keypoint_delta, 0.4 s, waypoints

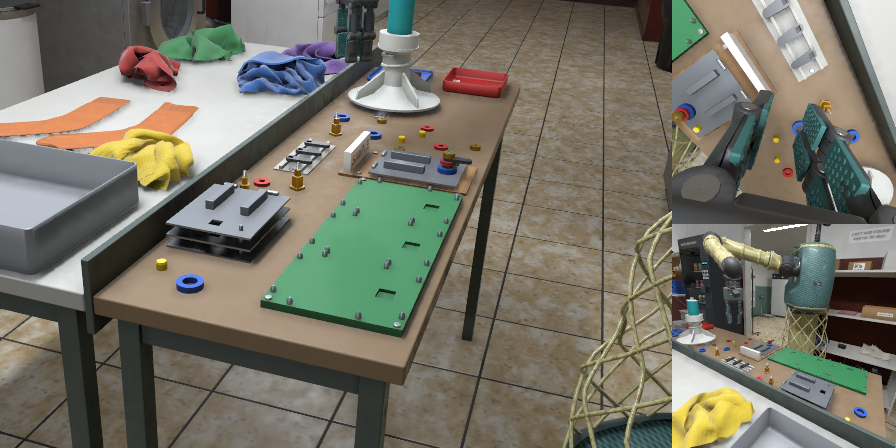R 50 314 1445, 1 100 0, -41 0 91, 32. Camera 515, 2 42 91, 100 -5 0

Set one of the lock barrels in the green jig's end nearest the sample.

R465627590509501506489501495
